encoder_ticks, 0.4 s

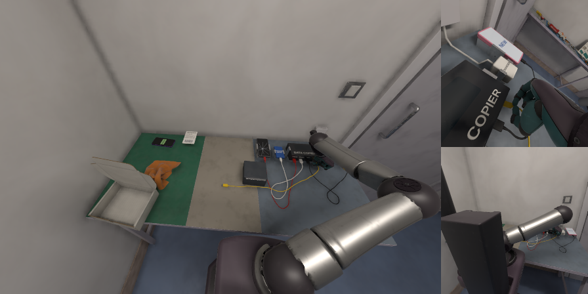R joints 60 71 63 77 83 -75 -71, 572 -344 36, 3 8 -100, -1 -100 -8, 0, tips 13 40 107, 19 52 109, 7 45 63, -10 43 56, -22 41 51. Torso joints 663. Base. Camera 22 159 729, 68 7 -73, 10 -100 0
2733,2853,2760,2924,2990,1190,1238,0,13,40,107,19,52,109,7,45,63,-10,43,56,-22,41,51,663,0,0,2048

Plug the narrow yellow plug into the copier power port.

2727,2856,2760,2914,2991,1189,1234,0,22,65,87,25,28,86,7,45,63,-11,43,57,-22,42,52,663,0,0,2048
